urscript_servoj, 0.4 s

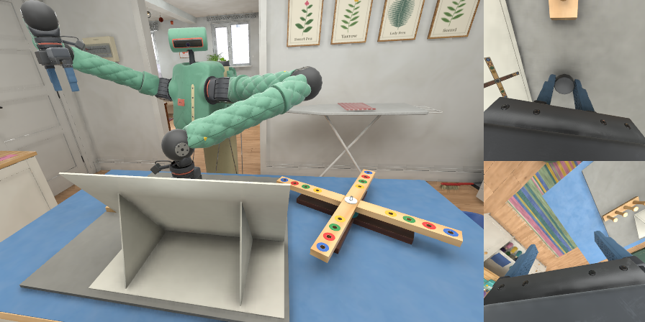R joints 117 25 -94 92 -66 97 -112, 740 3 394, 0 0 -100, 0 100 0, 110. L joints 109 68 -120 102 95 -76 128, 734 500 40, 0 0 -100, -99 -10 0, 34. Torso joints 594. Base. Camera 1135 937 449, -78 -46 -41, -49 87 -4
servoj([2.0365, 0.4329, -1.6328, 1.6111, -1.1436, 1.6898, -1.9514]) # right
rq_move(0) # right
servoj([1.8984, 1.1790, -2.0974, 1.7761, 1.6508, -1.3239, 2.2273]) # left
rq_move(176) # left
set_torso([0.594])
set_base([0.000, 0.000, 0.0000])

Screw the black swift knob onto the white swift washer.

servoj([2.0378, 0.4322, -1.6321, 1.6092, -1.1425, 1.6916, -1.9520]) # right
servoj([1.9705, 1.3113, -2.1091, 1.7854, 1.6418, -1.3907, 2.2483]) # left
rq_move(198) # left
set_torso([0.592])
set_base([0.000, 0.000, 0.0004])
